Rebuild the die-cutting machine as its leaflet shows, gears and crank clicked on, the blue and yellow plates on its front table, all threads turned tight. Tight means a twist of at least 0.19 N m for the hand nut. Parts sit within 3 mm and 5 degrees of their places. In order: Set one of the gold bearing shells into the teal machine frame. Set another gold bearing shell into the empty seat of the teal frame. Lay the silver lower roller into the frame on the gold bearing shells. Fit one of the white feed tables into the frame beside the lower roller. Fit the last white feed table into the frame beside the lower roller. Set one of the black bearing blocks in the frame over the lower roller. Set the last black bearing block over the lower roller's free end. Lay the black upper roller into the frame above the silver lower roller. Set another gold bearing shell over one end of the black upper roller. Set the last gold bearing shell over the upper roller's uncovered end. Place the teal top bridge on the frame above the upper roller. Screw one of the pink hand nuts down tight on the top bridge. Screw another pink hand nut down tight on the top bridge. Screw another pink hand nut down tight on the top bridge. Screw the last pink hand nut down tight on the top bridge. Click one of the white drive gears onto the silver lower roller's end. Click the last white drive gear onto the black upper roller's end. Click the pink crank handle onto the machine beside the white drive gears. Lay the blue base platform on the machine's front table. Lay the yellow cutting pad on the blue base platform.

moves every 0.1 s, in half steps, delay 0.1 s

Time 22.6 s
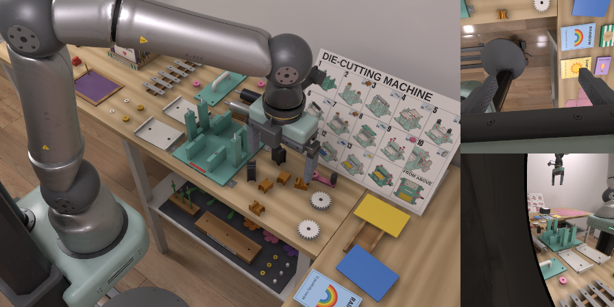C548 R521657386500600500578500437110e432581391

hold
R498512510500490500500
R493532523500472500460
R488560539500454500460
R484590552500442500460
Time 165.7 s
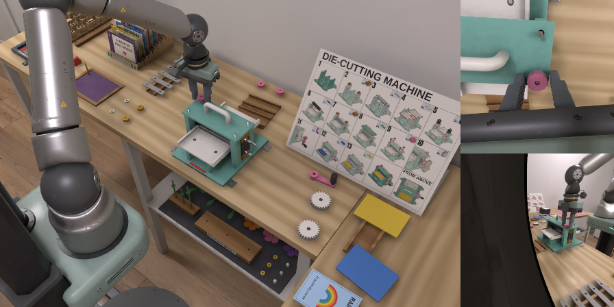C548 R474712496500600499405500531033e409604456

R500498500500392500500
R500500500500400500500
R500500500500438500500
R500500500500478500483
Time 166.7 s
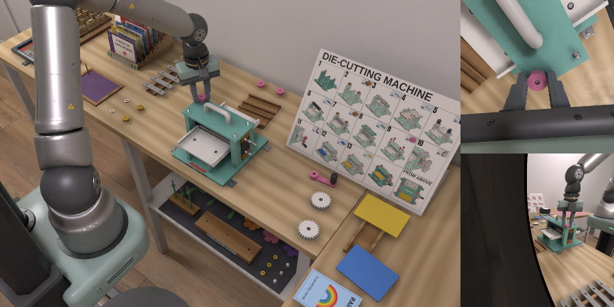C548 R474712496500600499406500465026e415601451

R500500500500556500500
R500500500500558500500
R500500500500556500500
R502500501500554500500e480514515
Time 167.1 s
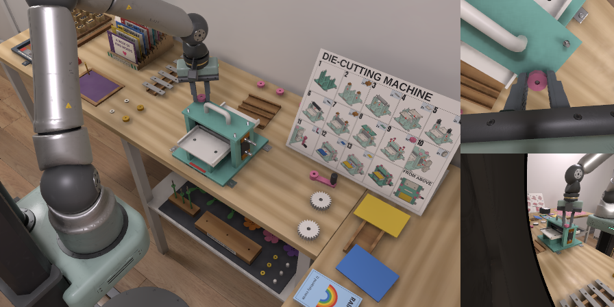C548 R474711496500600499400500505025e411603454

R500500500500558500500
R502500501501558498500
R500500500500558500500
R501500498500554500500
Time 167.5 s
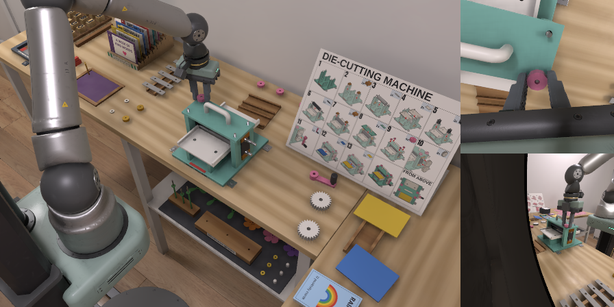C548 R474711496500600500411500545026e407606457

R502500501500534500500
R502502501500512500510
hold
R500500500
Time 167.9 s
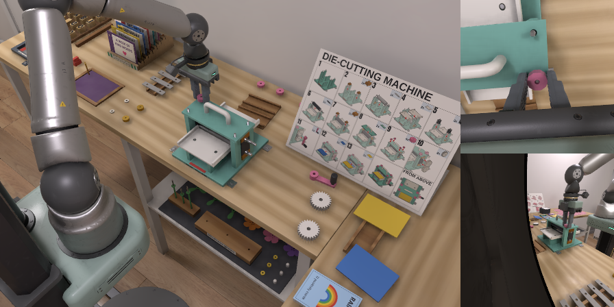C548 R474712496500600500422500563036e406607458

hold
hold
hold
R500474500500496500500
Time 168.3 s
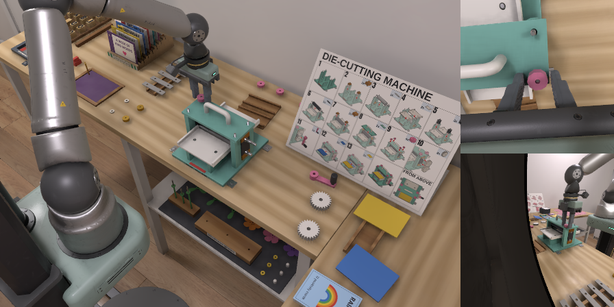C548 R474711496500600500422500562036e406607458

R505450504501486498506
R520458523502452496500
R538482547503418495500
R551506561502402492500
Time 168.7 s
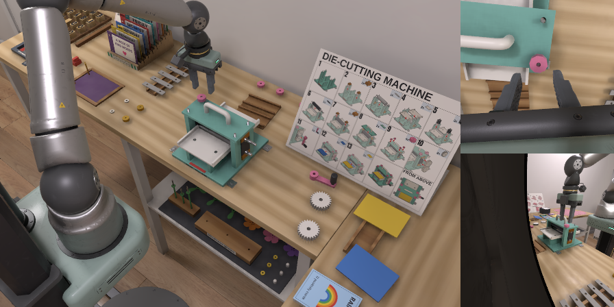C548 R478704502502600501405501531042e410604455

R555520566502398490500
R555530566501396489500e554532530
R554534563500396487500
R552536564500396487500
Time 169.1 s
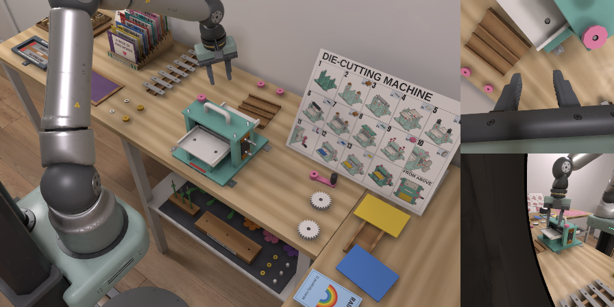C548 R490709516508600505412509454042e423611462

R553538562498396486500
R553540560494396484500
R553540562492396483500
R554544563492396483500
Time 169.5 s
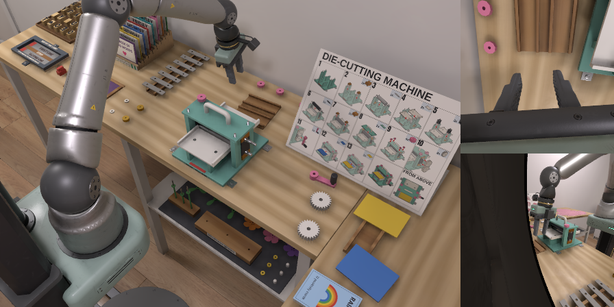C548 R502718530513599509473512404042e437621467

R554546563491398482500
R553550562490398480500
R551552561490406480500
R540550546493438488500
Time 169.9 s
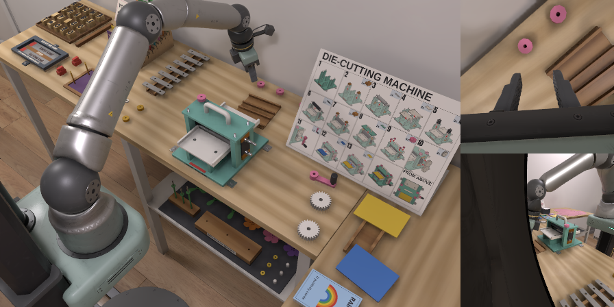C548 R514729544519597513548503412042e450637471

R527546528496470494500
R511528514
hold
hold
